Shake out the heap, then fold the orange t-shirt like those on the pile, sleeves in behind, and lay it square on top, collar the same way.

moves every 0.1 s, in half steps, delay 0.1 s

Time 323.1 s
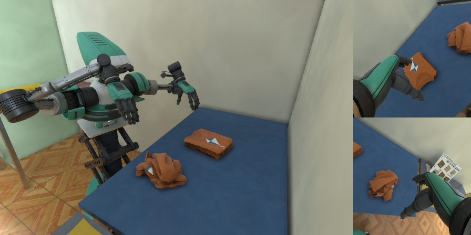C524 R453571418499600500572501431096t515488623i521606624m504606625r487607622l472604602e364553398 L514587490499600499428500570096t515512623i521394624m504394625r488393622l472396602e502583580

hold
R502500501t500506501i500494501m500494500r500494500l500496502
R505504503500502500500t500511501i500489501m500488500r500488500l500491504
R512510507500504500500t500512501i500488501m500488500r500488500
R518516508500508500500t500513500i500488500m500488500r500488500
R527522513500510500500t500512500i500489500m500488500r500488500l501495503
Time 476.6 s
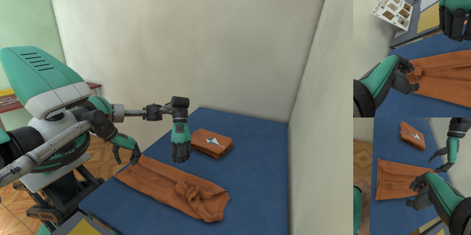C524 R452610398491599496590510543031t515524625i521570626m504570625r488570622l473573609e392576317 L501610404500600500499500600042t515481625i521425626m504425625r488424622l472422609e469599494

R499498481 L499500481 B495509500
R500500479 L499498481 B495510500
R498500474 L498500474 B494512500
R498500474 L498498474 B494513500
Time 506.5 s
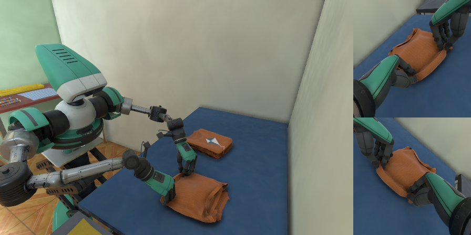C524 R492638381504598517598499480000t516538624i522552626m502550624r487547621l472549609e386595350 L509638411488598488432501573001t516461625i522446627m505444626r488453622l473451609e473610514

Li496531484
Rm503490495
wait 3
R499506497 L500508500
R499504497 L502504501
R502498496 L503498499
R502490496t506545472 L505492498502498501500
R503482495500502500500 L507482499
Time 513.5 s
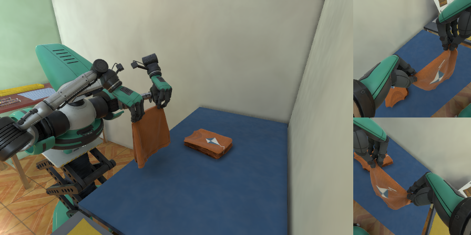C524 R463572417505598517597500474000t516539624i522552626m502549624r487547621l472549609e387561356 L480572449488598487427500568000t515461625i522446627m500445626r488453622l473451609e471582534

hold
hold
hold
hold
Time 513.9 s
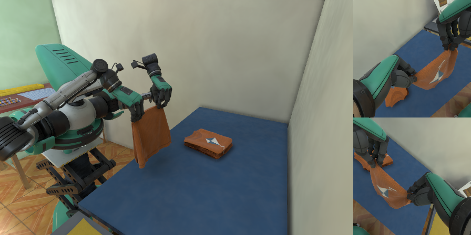C524 R463571417505598517597500474000t516539624i522552626m502549624r487547621l472549609e387561356 L480572449488598487427500568000t515461625i522446627m500445626r488453622l473451609e471582534

hold
hold
hold
hold
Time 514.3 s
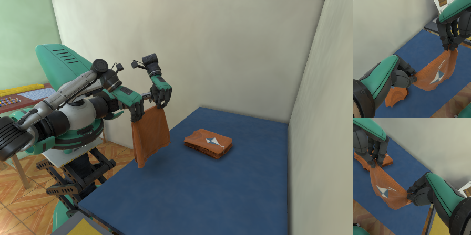C524 R463571417505598517597500474000t516539624i522552626m502549624r487547621l472549609e387561356 L480572449488598487427500568000t515461625i522446627m500445626r488453622l473451609e471582534

R500500500
hold
hold
hold
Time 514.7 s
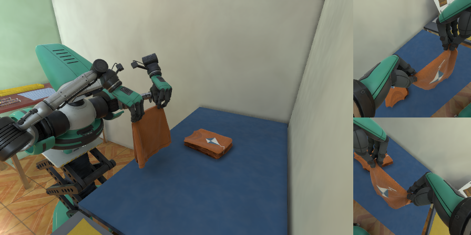C524 R463572417505598517597500474000t516539624i522552626m502549624r487547621l472549609e387561356 L480572449488598487427500568000t515461625i522446627m500445626r488453622l473451609e471582534

hold
hold
hold
hold
hold
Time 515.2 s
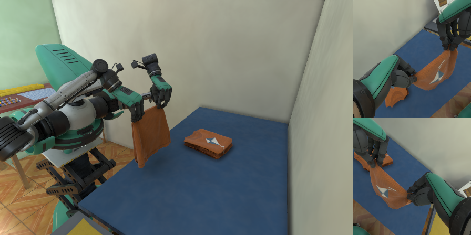C524 R463572417505598517597500474000t516539624i522552626m502549624r487547621l472549609e387561356 L480572449488598487427500568000t515461625i522446627m500445626r488453622l473451609e471582534

hold
hold
B500502500
B500508500
B500519500
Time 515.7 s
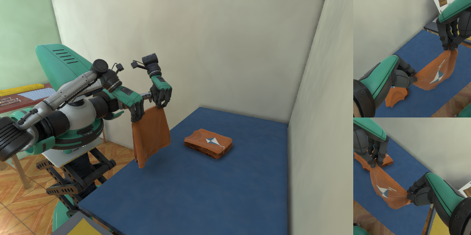C524 R463572418505598517597500474000t516539624i522552626m502549624r487547621l472549609e387561357 L481572449488599487427500568000t515461625i522446627m500445626r488453622l473451609e472582535

B500531500
B500541500
B500550500
B500557500
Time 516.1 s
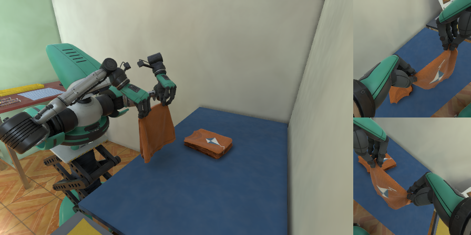C524 R470572431505598517597500474000t516539624i522552626m502549624r487547621l472549609e395561370 L488572463488599487427500568000t515461625i522446627m500445626r488453622l473451609e479582548

B501562500
B501566500
B500568500
B500568500
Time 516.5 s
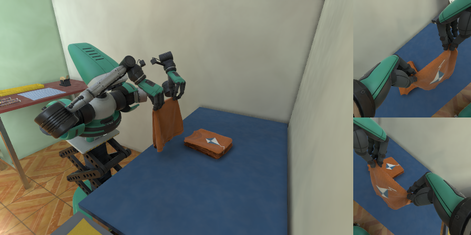C524 R483572454505598517597500474000t516539624i522552626m502549624r487547621l472549609e407561393 L501572485488598487427500568000t515461625i522446627m500445626r488453622l473451609e492582571

B500565500
B500561500
B500555500
B501548500
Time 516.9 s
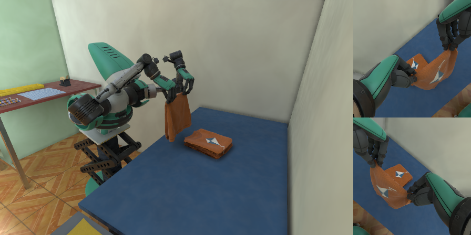C524 R494572473504598517597500474000t516539624i522552626m502549624r487547621l472549609e417561410 L512572505488598487427500568000t515461625i522446627m500445626r488453622l473451609e501582588

B501539500
B500528500
B500517500
hold
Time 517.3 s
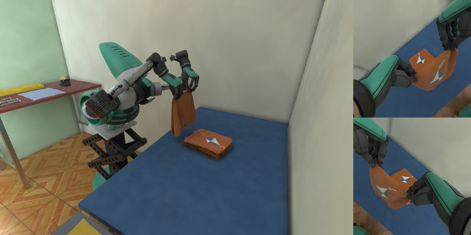C524 R502572487504599517597500474000t516539624i522552626m502549624r487547621l472549609e426561425 L520572519488598487427500568000t515461625i522446627m500445626r488453622l473451609e510582603

hold
hold
hold
hold
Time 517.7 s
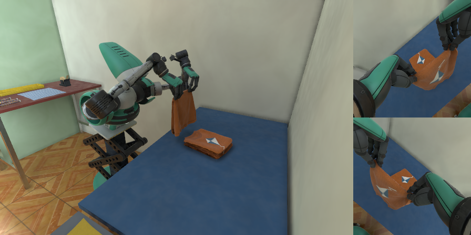C524 R501572486505598517597500474000t516539624i522552626m502549624r487547621l472549609e426561425 L519572518488599487427500568000t515461625i522446627m500445626r488453622l473451609e510582603

hold
hold
hold
hold
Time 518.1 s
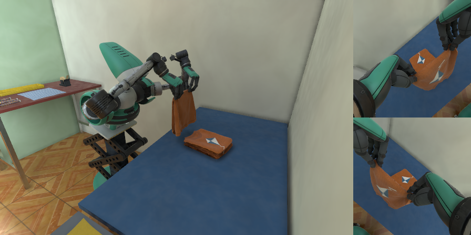C524 R502572486505598517597500474000t516539624i522552626m502549624r487547621l472549609e426561425 L519572518488598487427500568000t515461625i522446627m500445626r488453622l473451609e510582603

hold
hold
hold
hold
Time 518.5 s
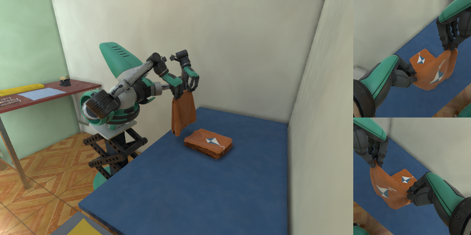C524 R502572486505598517597500474000t516539624i522552626m502549624r487547621l472549609e426561425 L519572518488598487427500568000t515461625i522446627m500445626r488453622l473451609e510582603

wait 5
R497504501500502500500 L500504500
R496510503502504501500 L500510500501502503500
R494520503504506502500 L499520502501504503500
R492526507504508502500 L499526502500506504500
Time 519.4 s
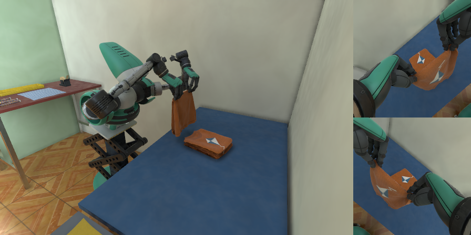C524 R501573487505598518596500472000t516539624i522552626m502549624r487547621l472549609e426562425 L519573518487598488428499569000t515461625i522446627m500445626r488453622l473451609e510584604

R490532506503510504500 L502532501500508504500
R489532508503512504500 L502530501502508505500
R490532506503512504500 L500532500503508504500
R490530506504510502500 L500530500503508504500
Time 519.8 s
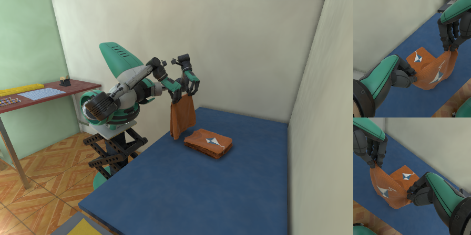C524 R500579488504598519594503466000t516539624i522552626m502549624r487547621l472549609e425563424 L520578518484598488431497572000t515461625i522446627m500445626r488453622l473451609e509586606

R491522504504508502500 L500524500500506504500
R494514503502506501500 L499514502
R496506503 L499506502
hold
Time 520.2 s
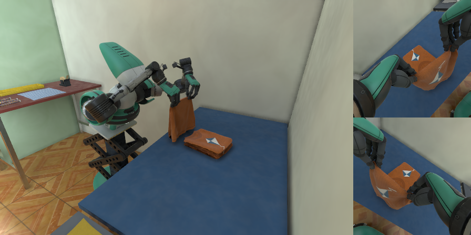C524 R498584489504598521592505461000t516539624i522553626m502549624r487547621l472549609e425565423 L519584518481598490434495575000t515461625i522446627m501446626r488453622l473451609e509589608

R500500500 L500500500
hold
hold
hold
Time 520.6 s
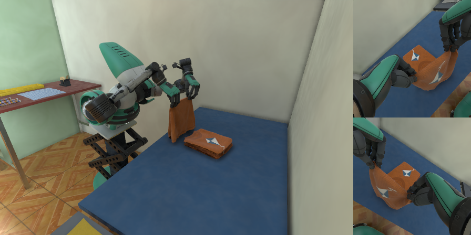C524 R498584489504598521592505461000t516539624i522553626m502549624r487547621l472549609e425565423 L519584518481598490434495575000t515461625i522446627m501446626r488453622l473451609e508589608

hold
B503500500
B510500500
B519500500
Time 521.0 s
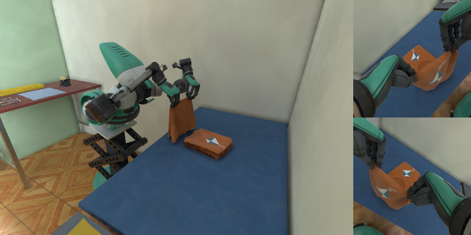C524 R498584489504598521592504461000t516539624i522553626m502549624r487547621l472549609e426565423 L519584518481598490434495575000t515461625i522446627m501446626r488453622l473451609e509589608

B526500500
B530500500
B532500500
B530500500
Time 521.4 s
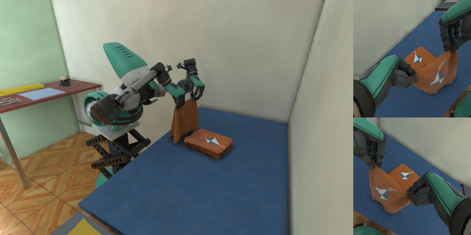C524 R508584483504598521592505461000t516539624i522553626m502549624r487547621l472549609e436565417 L529584513481598490434495575000t515461625i522446627m501446626r488453622l473451609e520589602

B524500501
B516500501
R495496502500500500500
R494496503
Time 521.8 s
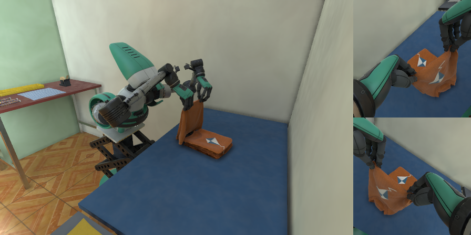C524 R516584479504598521592505461000t516539624i522553626m502549624r487547621l472549609e443565414 L537584509481598490434495575000t515461625i522446627m501446626r488453622l473451609e526589599

hold
hold
hold
hold
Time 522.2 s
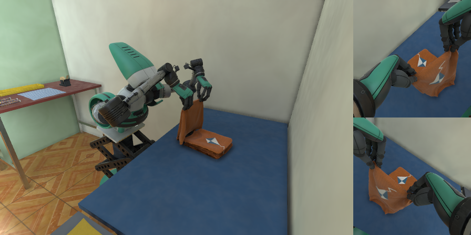C524 R515584480504598521592505461000t516539624i522553626m502549624r487547621l472549609e443565414 L536584509481598489434495575000t515461625i522446627m501446626r488453622l473451609e526589599

hold
hold
hold
hold
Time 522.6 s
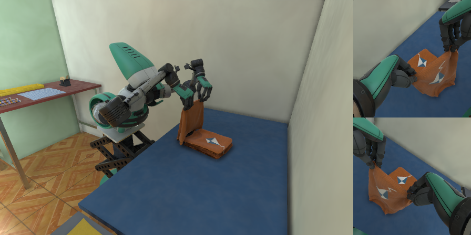C524 R515584480504598521592505461000t516539624i522553626m502549624r487547621l472549609e443565414 L537584509481598490434495575000t515461625i522446627m501446626r488453622l473451609e526589599

R500500500 L500500500
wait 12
R502500496 L503500499
R506504494502500501500 L507504495501500503500
R513508489503502504500 L513508489503498504500
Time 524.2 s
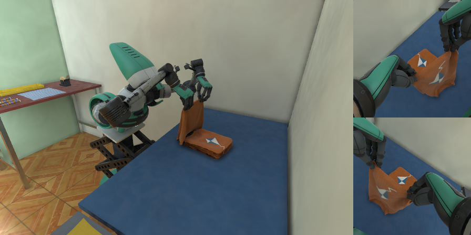C524 R516584479504598521592505461000t516539624i522553626m502549624r487547621l472549609e443565414 L537584509481598490434495575000t515461625i522446627m501446626r488453622l473451609e526589598

R519512486504502505500 L520512484503498504500
R527516480506502506500 L527516480503498506500
R529520477506504506500 L530520478502498508500
R530524475506504506500 L530524478504496509500
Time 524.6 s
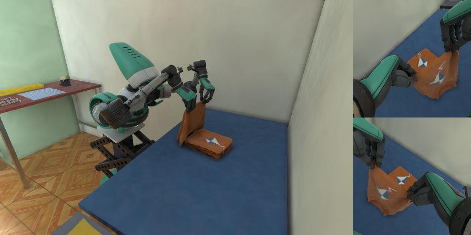C524 R520587476501597524591509460000t516539624i522553626m502549624r487547621l472549609e444568413 L541587506477597491433491574000t515461625i522446627m501446626r488453622l473451609e528590594

R529526477506504506500 L528526479503496506500
R528528479506504506500 L527528480503498506500
R527528480 L527528480503498504500
R524532481504502502500 L526530482503498504500
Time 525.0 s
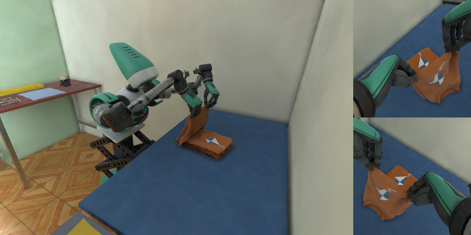C524 R525592472498596528589515458000t516539624i522553626m502549624r487547621l472549609e445571413 L547592501472596493432486572000t515461625i522446627m501446626r488453622l473451609e529592590

R524532481504502502500 L524534481503498504500
R523534483504504505500 L525534484503496504500
R522534485 L524534486503496504500
R518532487503502504500 L518532487
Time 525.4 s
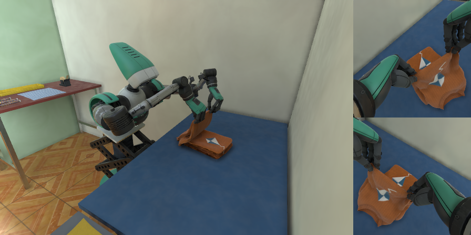C524 R530599468496595531588518456000t516539624i522553626m502549624r487547621l472549609e446575413 L552599498470595495431482570000t515461625i522446627m501446626r488453622l473451609e530594587

R515528490 L515528490501498503500
R509518491502502501500 L510518494
R505512496 L506512497
hold
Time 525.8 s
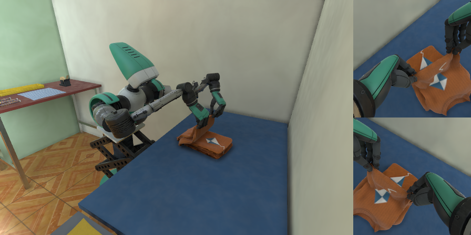C524 R533604466495595532588520456000t516539624i522553626m502549624r487547621l472549609e447577413 L555604496468595495431481569000t515461625i522446627m501446626r488453622l473451609e530596586

R500502500
hold
hold
L500500500502500501500
hold
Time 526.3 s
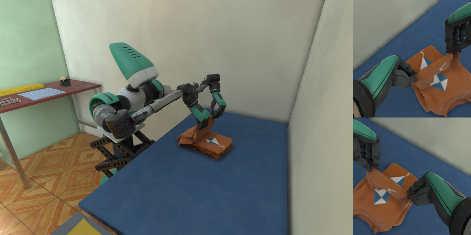C524 R533605466495595532588520456000t516539624i522553626m502549624r487547621l472549609e447577413 L555605496468595495431480569000t515461625i522446627m501446626r488453622l473451609e530596586

R499498502
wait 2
R498498499
hold
R501502498502500501500 L501502498
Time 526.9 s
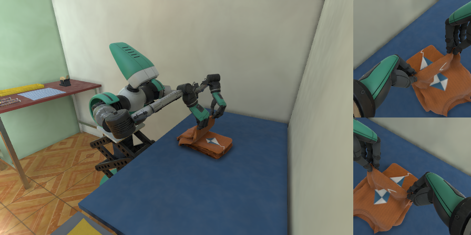C524 R533605466495595532588520456000t516539624i522553626m502549624r487547621l472549609e447577413 L555605496468595495431480569000t515461625i522446627m501446626r488453622l473451609e530596585

R506508497 L505508496499500502500
R511514492501502503500 L511514492501498503500
R517520486503502504500 L517520489503498504500
R520524484 L521524487503498504500
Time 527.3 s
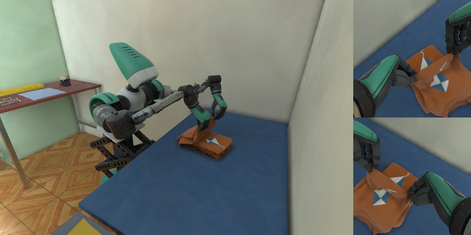C524 R535607465494594533587522455000t516539624i522553626m502549624r487547621l472549609e448578413 L557607494466594496431478569000t515461625i522446627m501446626r488453622l473451609e530597584

R523530483503502504500 L523528483503498504500
R526530482503502504500 L524530481503498504500
R526530482504502505500 L526530482502498505500
R524530481505502503500 L526530482502498505500e503500479
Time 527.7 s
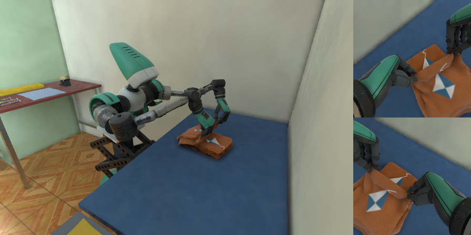C524 R540613461491593536586525455000t516539624i522553626m502549624r487547621l472549609e450581414 L561613491463593497431475567000t515461625i522446627m501446626r488453622l473451609e531598579

R524532481505502503500 L526530482503498504500
R526530482504502502500 L526528482503498504500
R526532482503502504500 L526530482503498504500
R527530480503502504500 L526530482502498505500
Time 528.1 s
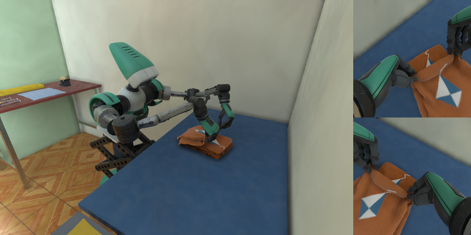C524 R544619458490592538585528455000t516539624i522553626m502549624r487547621l472549609e451584415 L566619487461592498431472566000t515461625i522446627m501446626r488453622l473451609e531598576

R527528480504502502500 L526530482
R524528481504502502500 L526530482501498503500
R520526484504502502500 L523526483501498503500
R518522487504502502500 L520522488501498503500
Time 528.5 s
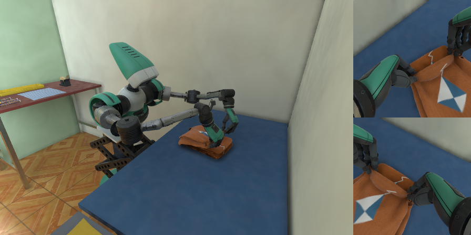C524 R550625454488590541583531455000t516539624i522553626m502549624r487547621l472549609e455587418 L571626483458591499431469565000t515461625i522446627m500446626r488453622l473451609e531599568

R516516488 L514514492
R511510492 L510510494i496532483
R505506496 L506506497500498500500
hold
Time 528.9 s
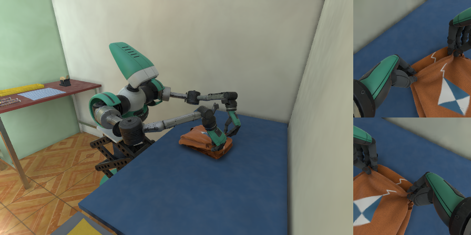C524 R552628452488590542583532455000t516539624i522553626m502549624r487547621l472549609e456588419 L574628482457590499431468565000t515461625i522445627m500445626r488453622l473451609e531600566

hold
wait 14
R501502498 L501500498
R504500497 L502500496
R506500494501502503500 L506498494502500501500
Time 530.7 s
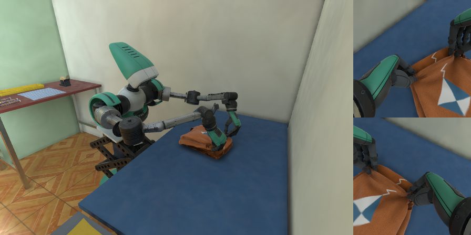C524 R552628452488590542583532455000t516539624i522553626m502549624r487547621l472549609e456588419 L574628482457590498430468564000t515461625i522445627m500445626r488453622l473451609e531600566

R507500492 L507498492
R508500490 L508498490502500501500
R508498490499500502500 L508500490502500501500
R509498491 L509498491502500501500
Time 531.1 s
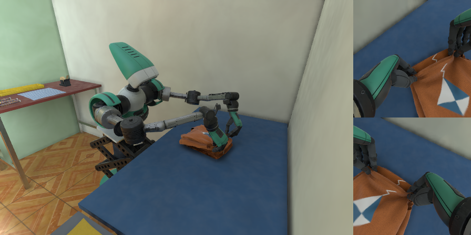C524 R554628451487590542582534454000t516539624i522553626m502549624r487547621l472549609e457588420 L575628480456590499431466564000t515461625i522446627m500445626r488453622l473451609e531598562

R509498491501500503500 L509498491504500502500
R508500493501500503500 L508498493
R507498492 L507498492
R506498494 L505500496
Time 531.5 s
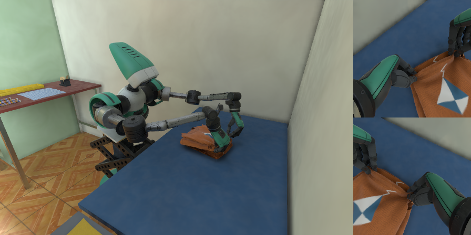C524 R555627449485589543581536454000t516539624i522553626m502549624r487547621l472549609e459587422 L577628479455589501431465563000t515461625i522446627m500445626r488453622l473451609e531597558

L505498496
R501500498
R501500498 L501498498502500501500
hold
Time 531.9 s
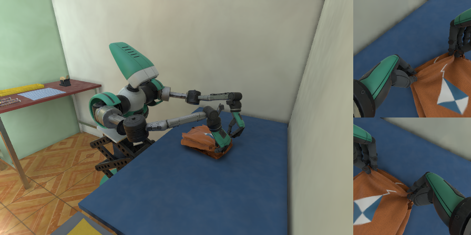C524 R556627449485589543581535454000t516539624i522553626m502549624r487547621l472549609e459587422 L577627478455589501431464563000t515461625i522446627m500445626r488453622l473451609e531596557

hold
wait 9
R501504498 L500504500
R501508498 L501508498
R501510498 L501510498
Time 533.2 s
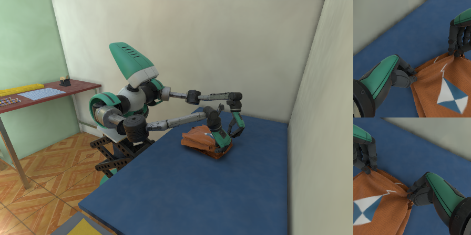C524 R556628448485589543581535454000t516539624i522553626m502549624r487547621l472549609e459588423 L577628478455589502431464563000t515461625i522446627m500445626r488453622l473451609e531596557

R501508498 L501508498
hold
R502506501499500502500
hold
